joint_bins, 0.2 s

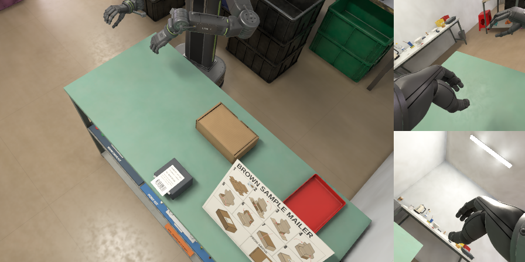R joints 17 41 -52 128 -56 -63 81, 510 -136 976, 88 -3 -47, 47 -1 88, 34, tips 12 16 105, 17 62 105, 3 63 106, -10 63 102, -23 65 92. L joints 70 55 -63 109 85 -68 21, 501 150 998, -20 -16 -97, -82 57 7, 26, tips 13 -20 104, 18 -59 105, 3 -59 105, -11 -59 102, -23 -61 92. Torso joints 708. Base. Camera 1289 838 2084, -42 -24 -88, -56 83 4

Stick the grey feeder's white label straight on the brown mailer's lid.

128 128 128 128 128 128 128 108 128 128 128 128 128 128 128 128 128 128 128 128 128 128 128 128 128 128 128 128 128 128 83 128 128 128 128 128 128 128 128 128 128 128 128 128 128 128 128 130 90 144
